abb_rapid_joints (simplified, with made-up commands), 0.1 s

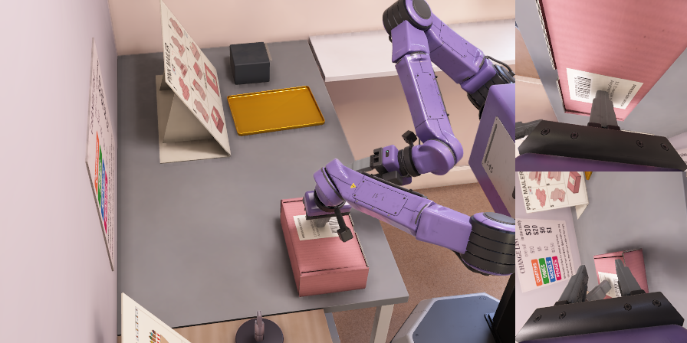R joints 131 18 65 131 -73 -115 66, 446 -79 145, 78 -31 -54, -57 -2 -82, 50. L joints 117 20 62 86 -31 -67 -20, 536 -10 89, 2 -38 -93, 100 3 0, 0. Torso joints 625. Camera 805 991 1186, -9 -73 -68, -99 13 0
T_ROB_R: MoveAbsJ [131.0,17.8,65.1,130.7,-73.0,-115.1,65.7], v10, fine, tool0;
T_ROB_R: g_MoveTo 50.2;
T_ROB_L: MoveAbsJ [116.8,20.5,61.5,86.1,-30.8,-66.6,-20.2], v10, fine, tool0;
T_ROB_L: g_MoveTo 0.0;
Set_torso [625.1];

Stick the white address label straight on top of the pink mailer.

T_ROB_R: MoveAbsJ [131.4,17.3,64.9,130.4,-72.4,-115.3,66.2], v20, fine, tool0;
T_ROB_R: g_MoveTo 53.2;
T_ROB_L: MoveAbsJ [117.8,20.7,61.7,86.6,-29.9,-67.4,-19.6], v40, fine, tool0;
T_ROB_L: g_MoveTo 0.3;
